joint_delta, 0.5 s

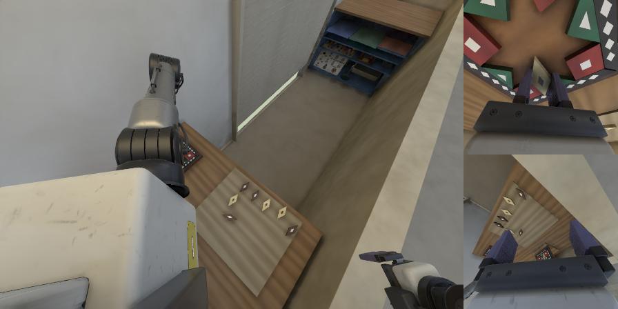R joints 84 29 -79 107 87 -99 78, 480 -80 1244, 0 0 -100, 0 -100 0, 94. L joints -9 83 -100 108 -39 -30 28, -76 499 858, 0 0 -100, 99 -13 0, 30. Torso joints 539. Base. Camera 170 63 1669, 8 46 -88, 99 -16 0

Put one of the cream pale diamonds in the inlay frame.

L501497500501506497493470 B500500500
